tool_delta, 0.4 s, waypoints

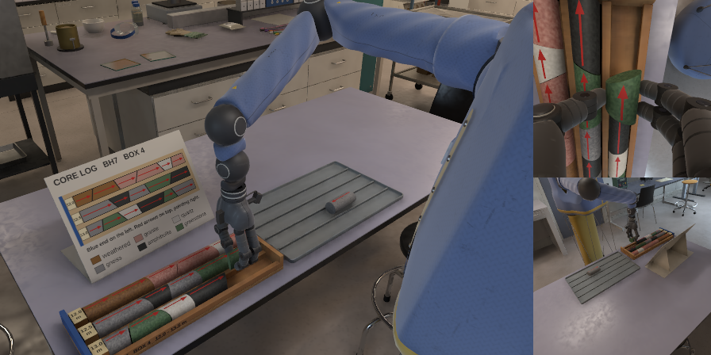R -78 758 895, 0 100 0, 64 1 -76, 36, tips 0 -29 176, 15 28 178, -15 29 178. Base. Camera 857, 0 51 86, 100 0 0

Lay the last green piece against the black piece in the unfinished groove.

R496502508500500499485t500529488i500477492m500476492 B500500500
